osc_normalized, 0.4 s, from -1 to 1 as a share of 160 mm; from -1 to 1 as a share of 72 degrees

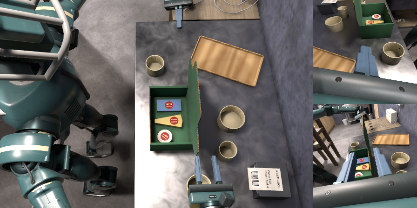R 512 -234 1165, 0 98 -19, 100 0 0, 35. L 487 344 1034, 1 -93 -38, -96 10 -28, 0. Base. Camera 363 -421 1971, 2 41 -91, 100 -3 1

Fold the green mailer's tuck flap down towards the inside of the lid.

[-0.026, 0.291, -0.070, 0.000, 0.000, 0.000, 0.36, -0.023, -0.351, 0.031, 0.007, -0.011, 0.004, 1.00, 0.000, 0.000, 0.000]
